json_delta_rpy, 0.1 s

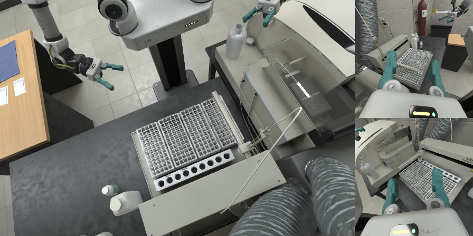R 311 -274 473, 61 73 -29, 78 -62 8, 72. L 321 274 485, 44 -90 -8, -86 -39 -33, 69. Camera 767 -140 1072, -34 2 -94, 37 92 -11

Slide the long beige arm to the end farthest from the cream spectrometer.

{"left": {"position": {"x": 7.0, "y": -11.6, "z": 6.1}, "rotation": {"roll": 0.4, "pitch": 2.3, "yaw": 2.8}, "grip": 0.40}}
